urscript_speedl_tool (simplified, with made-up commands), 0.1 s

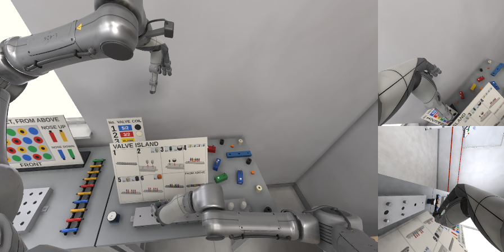R -115 627 224, -56 61 56, -70 0 -71, 0, tips 17 39 134, 17 62 135, 7 47 74, -11 45 65. L -87 230 457, 0 100 0, -18 0 -98, 104, tips 9 10 133, 25 -112 135, 6 -113 135, -11 -113 131. Base. Head 11 43. Camera 769, 0 69 73, 100 0 0

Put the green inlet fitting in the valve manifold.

right: speedl(in_tool([-0.011, 0.167, 0.153, 0.00, 0.00, 0.00]), a=5)
right: rq_move(255)
right: set_thumb([0.000, 0.000, 0.000])
right: set_index([0.000, 0.000, 0.000])
right: set_middle([0.000, 0.000, 0.000])
right: set_ring([0.000, 0.000, 0.000])
left: speedl(in_tool([0.000, 0.000, 0.000, 0.00, 0.00, 0.00]), a=5)
left: rq_move(0)
left: set_thumb([0.000, 0.000, 0.000])
left: set_index([0.000, 0.000, 0.000])
left: set_middle([0.000, 0.000, 0.000])
left: set_ring([0.000, 0.000, 0.000])
set_base([0.000, 0.000, 0.00])
set_head([0.00, 0.00])
